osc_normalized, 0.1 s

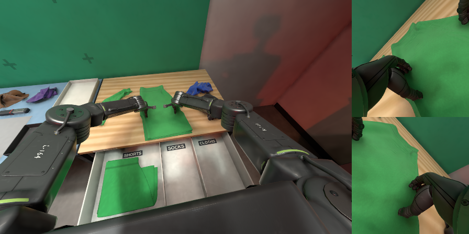R 670 -97 167, 0 0 -100, 100 0 0, 60, tips 13 3 104, 18 76 106, 4 76 105, -10 76 102, -23 77 91. L 670 93 168, 0 0 -100, -100 0 0, 60, tips 12 -2 105, 18 -75 105, 3 -75 105, -11 -75 102, -23 -75 92. Base. Head -10 52. Camera 129 -13 774, 60 -11 -79, -17 -98 0

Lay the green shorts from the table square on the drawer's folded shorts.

[-0.001, 0.000, -0.010, 0.000, 0.000, 0.000, -0.49, 0.000, 0.000, 0.000, 0.000, 0.000, 0.000, 0.000, 0.000, 0.000, 0.000, 0.000, 0.000, 0.000, 0.000, 0.000, -0.001, 0.000, -0.009, 0.000, 0.000, 0.000, -0.15, 0.003, -0.022, 0.000, 0.000, 0.012, 0.000, 0.000, 0.007, 0.000, 0.000, 0.000, 0.000, 0.000, 0.000, 0.000, 0.000, 0.000, 0.000, 0.000, 0.000]
